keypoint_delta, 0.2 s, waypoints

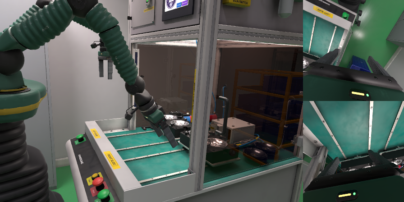R 72 336 836, 48 85 23, -42 0 91, 109. L -269 144 1304, 0 100 0, -59 0 81, 110. Base. Camera 460, 1 21 98, 100 -3 0

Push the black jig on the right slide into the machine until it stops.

R457482479500502496495501504 L499500499501499501501499501 B500500500
